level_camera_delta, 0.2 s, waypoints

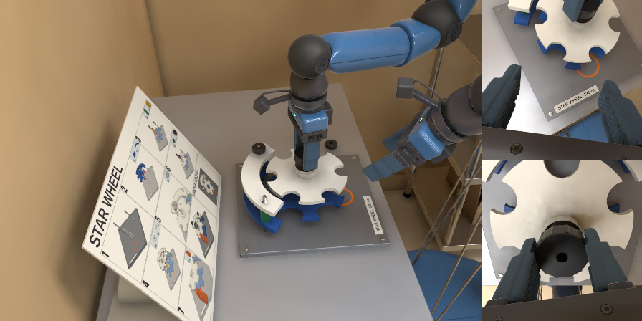R 92 622 740, 0 100 0, -22 0 97, 46. L 214 547 634, -54 77 34, 55 2 84, 80. Base. Camera 1611, -4 65 76, 100 7 0

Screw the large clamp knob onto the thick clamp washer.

R500506500500500500490 L500500500 B500500500
